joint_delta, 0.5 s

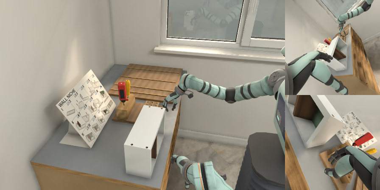R joints 42 34 -10 90 69 -95 31, 599 -249 106, 0 0 -100, 94 33 0, 20, tips 13 23 104, 20 56 105, 5 55 105. L joints 29 53 14 106 122 -105 4, 480 315 234, 15 -21 -97, -55 79 -26, 81, tips 12 10 103, 20 -89 104, 5 -90 106. Torso joints 242. Base. Camera 458 895 912, 22 -82 -52, -97 -25 -2

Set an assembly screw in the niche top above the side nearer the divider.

R505497498487497505493500t500501500i500499500m500500500 L508497493490496499497500t500500500i500500500m500501500 B545502500
